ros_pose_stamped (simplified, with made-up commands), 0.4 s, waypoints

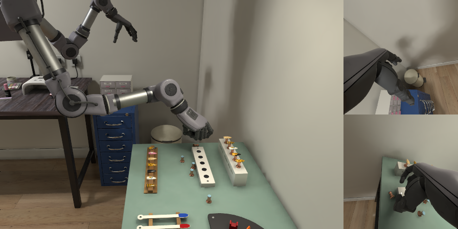R 540 -470 849, 15 12 -98, 58 -81 -1, 19, tips 15 23 108, 23 70 109, 5 43 74, -11 40 66, -27 38 60. L 523 215 1116, 0 0 -100, -100 0 0, 96, tips 15 12 123, 26 -105 124, 5 -106 125, -16 -106 122, -40 -102 103. Base. Camera 36 -1140 1331, 46 78 -42, 87 -50 2
right_pose: {position: {x: 0.5399, y: -0.4695, z: 0.8494}, orientation: {x: -0.948, y: -0.304, z: -0.091, w: 0.033}}
right_gripper: {position: 0.0187}
right_thumb: {thumb_x: 0.0153, thumb_y: 0.0230, thumb_z: 0.1083}
right_index: {index_x: 0.0230, index_y: 0.0703, index_z: 0.1091}
right_middle: {middle_x: 0.0050, middle_y: 0.0432, middle_z: 0.0744}
right_ring: {ring_x: -0.0113, ring_y: 0.0401, ring_z: 0.0663}
right_little: {little_x: -0.0270, little_y: 0.0376, little_z: 0.0597}
left_pose: {position: {x: 0.5227, y: 0.2151, z: 1.1156}, orientation: {x: -0.707, y: 0.707, z: 0.000, w: 0.000}}
left_gripper: {position: 0.0960}
left_thumb: {thumb_x: 0.0150, thumb_y: 0.0120, thumb_z: 0.1231}
left_index: {index_x: 0.0259, index_y: -0.1054, index_z: 0.1244}
left_middle: {middle_x: 0.0050, middle_y: -0.1062, middle_z: 0.1253}
left_ring: {ring_x: -0.0161, ring_y: -0.1064, ring_z: 0.1216}
left_little: {little_x: -0.0397, little_y: -0.1020, little_z: 0.1032}
base: {forward: 0.0000, left: 0.0000, turn_left: 0.000}

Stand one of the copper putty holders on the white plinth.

right_pose: {position: {x: 0.5467, y: -0.4666, z: 0.8365}, orientation: {x: -0.869, y: -0.494, z: -0.037, w: 0.007}}
right_gripper: {position: 0.0194}
right_thumb: {thumb_x: 0.0153, thumb_y: 0.0232, thumb_z: 0.1082}
right_index: {index_x: 0.0229, index_y: 0.0703, index_z: 0.1090}
right_middle: {middle_x: 0.0050, middle_y: 0.0433, middle_z: 0.0737}
right_ring: {ring_x: -0.0114, ring_y: 0.0402, ring_z: 0.0656}
right_little: {little_x: -0.0271, little_y: 0.0370, little_z: 0.0592}
left_pose: {position: {x: 0.5226, y: 0.2150, z: 1.1154}, orientation: {x: -0.707, y: 0.707, z: 0.000, w: 0.000}}
base: {forward: 0.0000, left: -0.0001, turn_left: 0.000}
